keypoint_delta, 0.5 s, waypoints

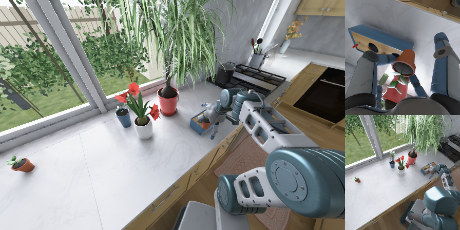R 201 478 464, -8 89 44, -98 0 -18, 53, tips 0 -36 157, 102 0 154, 0 37 157, -98 0 156. Base. Head 30 43. Camera 1556, 0 69 73, 100 0 0

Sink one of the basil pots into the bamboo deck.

R574500584491501494519501506t500512496i498500501m500480493r500500500 B500500500
